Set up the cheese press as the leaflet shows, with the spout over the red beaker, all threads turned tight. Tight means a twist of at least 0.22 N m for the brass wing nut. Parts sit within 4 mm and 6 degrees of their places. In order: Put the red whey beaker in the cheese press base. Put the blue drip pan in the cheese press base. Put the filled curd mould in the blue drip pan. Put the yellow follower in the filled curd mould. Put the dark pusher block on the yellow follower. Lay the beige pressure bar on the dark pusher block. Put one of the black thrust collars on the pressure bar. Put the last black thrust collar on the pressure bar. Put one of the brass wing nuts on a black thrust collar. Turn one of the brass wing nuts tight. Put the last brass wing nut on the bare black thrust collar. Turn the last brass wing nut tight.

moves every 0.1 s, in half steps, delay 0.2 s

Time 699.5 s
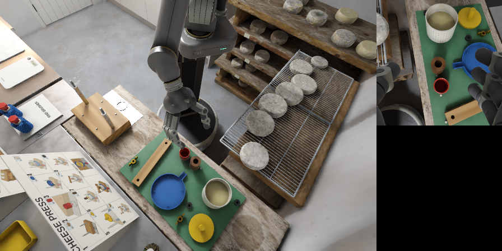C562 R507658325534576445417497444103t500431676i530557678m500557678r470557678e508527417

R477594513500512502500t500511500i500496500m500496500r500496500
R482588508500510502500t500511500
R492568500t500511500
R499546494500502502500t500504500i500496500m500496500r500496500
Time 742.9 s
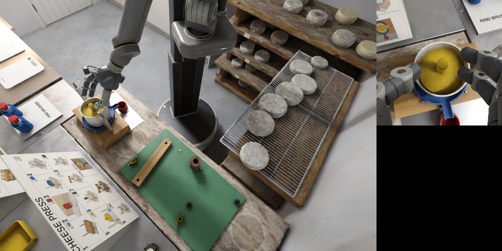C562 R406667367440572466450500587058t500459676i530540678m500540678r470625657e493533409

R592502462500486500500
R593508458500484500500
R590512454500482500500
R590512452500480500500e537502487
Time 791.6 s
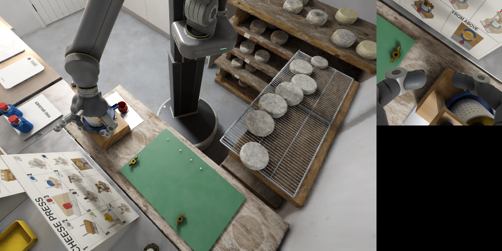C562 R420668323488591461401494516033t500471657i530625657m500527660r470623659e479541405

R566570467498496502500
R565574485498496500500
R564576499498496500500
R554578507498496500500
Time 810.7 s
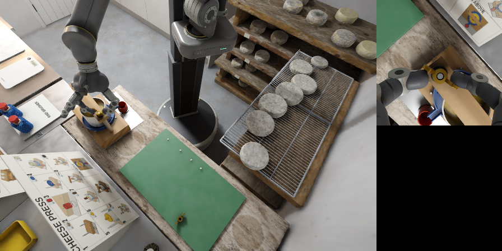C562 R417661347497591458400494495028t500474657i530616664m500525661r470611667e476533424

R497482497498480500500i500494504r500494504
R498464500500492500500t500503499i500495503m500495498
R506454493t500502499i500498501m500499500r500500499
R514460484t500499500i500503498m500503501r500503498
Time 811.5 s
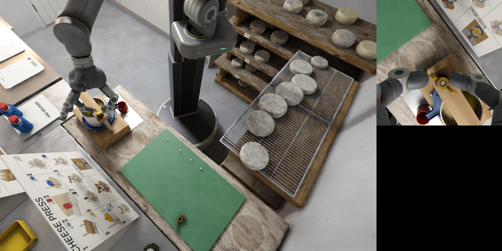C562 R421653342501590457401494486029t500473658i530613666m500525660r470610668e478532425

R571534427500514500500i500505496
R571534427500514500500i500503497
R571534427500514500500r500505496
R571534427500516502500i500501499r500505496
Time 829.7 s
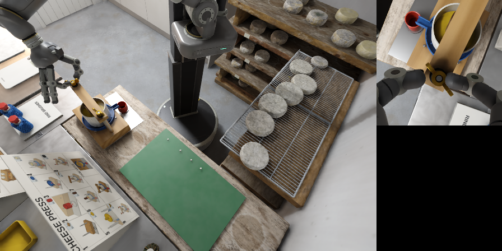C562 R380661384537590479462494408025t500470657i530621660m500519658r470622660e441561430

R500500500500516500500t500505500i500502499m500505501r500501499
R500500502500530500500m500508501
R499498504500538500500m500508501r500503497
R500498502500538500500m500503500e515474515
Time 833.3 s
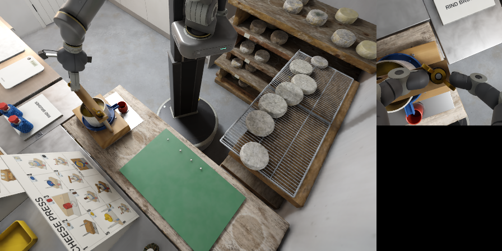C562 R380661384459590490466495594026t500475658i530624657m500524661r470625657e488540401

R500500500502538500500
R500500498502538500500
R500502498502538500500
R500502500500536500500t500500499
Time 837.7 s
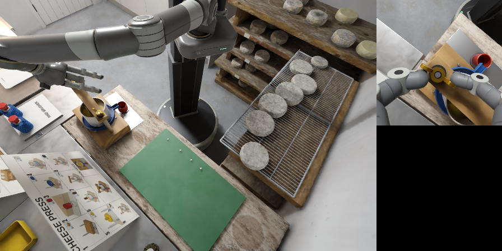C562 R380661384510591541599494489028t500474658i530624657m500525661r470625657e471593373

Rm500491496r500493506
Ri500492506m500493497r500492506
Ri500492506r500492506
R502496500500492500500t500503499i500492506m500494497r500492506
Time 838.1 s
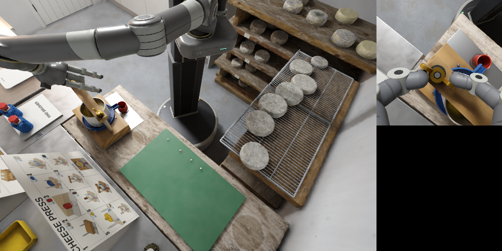C562 R380661384509591541600494492027t500474657i530619662m500524660r470619661e471593373

R502496500500478500500i500492505r500492505
R502484500500476502500i500492505m500495498r500492505
R502464500t500502500m500497499r500492505
R503450497502492500500t500501500i500500501m500499500r500499501
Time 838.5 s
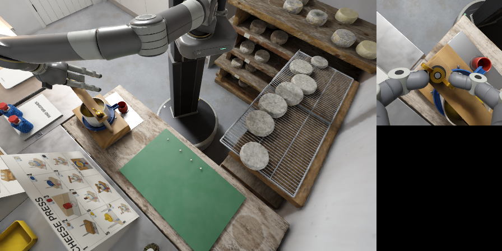C562 R380661384505591541600494500024t500475657i530610669m500522659r470610668e474592372

R508446493504486501500t500499500i500508495m500503501r500509494
R515454489506478501500t500489501i500512491m500512501r500515490
R519466486508470502500t500485506i500509493m500520510r500515489
R520476484508466502500t500480515i500511491m500519516r500510492
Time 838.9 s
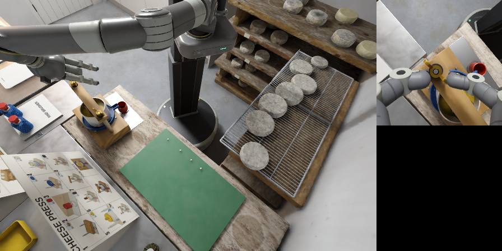C562 R381650383499590543599495513022t500476657i530610669m500521659r470610668e481584371

R520478484507464504500t500474517i500508493m500523515r500506495
R519480486507464506500i500506495m500517509r500504497
R519482486507466506500i500503497
R519484486507466506500
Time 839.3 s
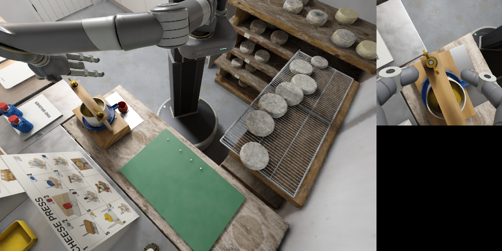C562 R385645380487588546593495535067t500455670i530621660m500545674r470622659e491581368

R519484486507466506500i500501499r500501499
R521484486507466506500r500502498
R521484486507464508500
R519486488505464507500
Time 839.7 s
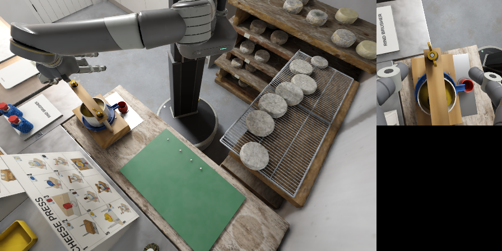C562 R389641377471585544581497559090t500442676i530624657m500555678r470623659e505577367

R519486488505466507500r500503497
R519486488505466507500
R519484488503466507500
R519484488503466507500
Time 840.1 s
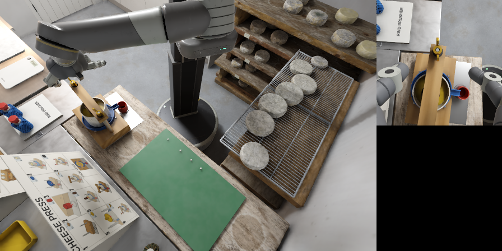C562 R393638374456582537562498578089t500443676i530624657m500555678r470622659e519572369

R519484488502464509500
R519484486502464509500
R521482486500466508500
R521480488500468508500
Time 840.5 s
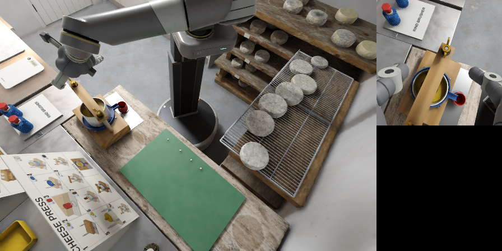C562 R396634371443578525539499592089t500443676i530624657m500555678r470622659e531564374

R519478490501468506500
R515478489501474506500
R510476492499482504500
R505480495500490502500
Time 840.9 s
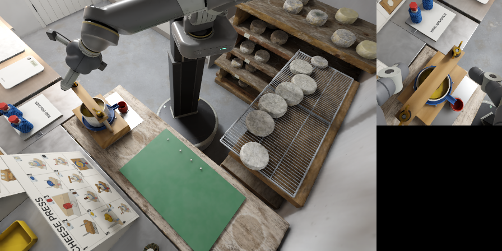C562 R401630367434574510514499599089t500443676i530624657m500555678r470622659e539553384

hold
R500498500
hold
hold
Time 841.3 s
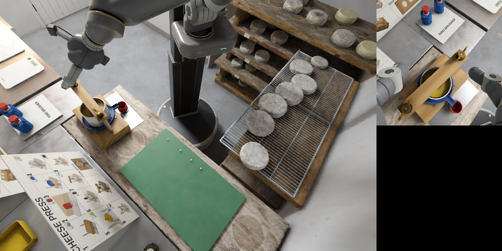C562 R402626366432573503505500600089t500443676i530624657m500555678r470622659e541549389

hold
hold
hold
hold
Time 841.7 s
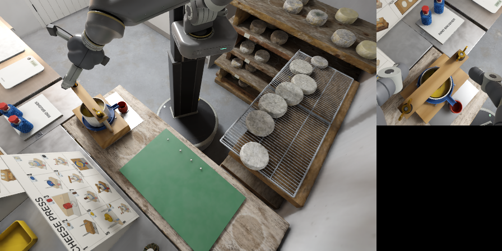C562 R402626366432573503505500600089t500443676i530624657m500555678r470622659e541549389

hold
hold
hold
hold
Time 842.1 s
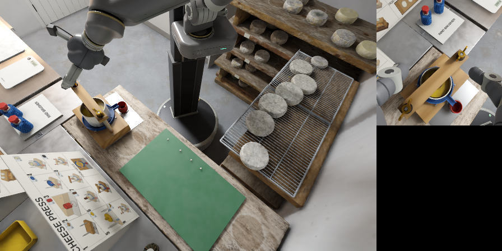C562 R402626366432573503505500600089t500443676i530624657m500555678r470622659e541549389

done
